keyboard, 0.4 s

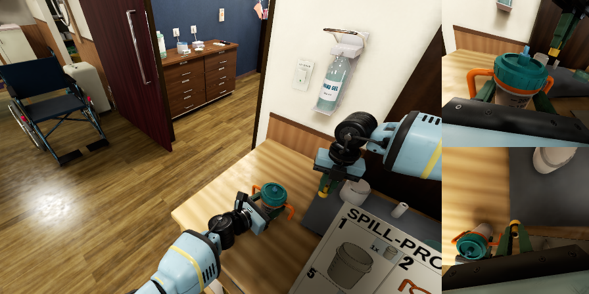R 313 473 390, 0 100 0, 91 0 -42, 13. L 171 560 407, 81 11 57, 58 -1 -82, 65. Base. Camera 622, 0 63 78, 100 0 0

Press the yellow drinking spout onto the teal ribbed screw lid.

R> a100 r26 w11 x5 L> x10
